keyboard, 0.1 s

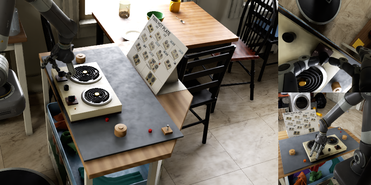R -311 1083 1587, -15 98 12, -82 -19 55, 23, tips 0 -26 159, 30 96 176, 0 20 161, -30 97 176. Base. Camera 2050, 5 59 80, 100 -8 0

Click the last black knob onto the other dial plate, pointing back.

> a1 f3 x15
